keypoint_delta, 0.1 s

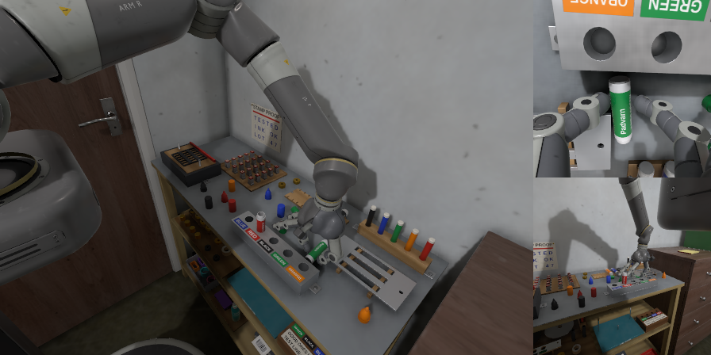R 140 558 479, -4 100 4, -65 -6 76, 28, tips 0 -26 176, 30 125 157, 0 24 178, -30 125 157. Base. Camera 584, 1 55 83, 100 -2 0

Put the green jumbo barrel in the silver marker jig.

R500500500495499506505500494t500504500i500500500m500495500r500500500 B500500500
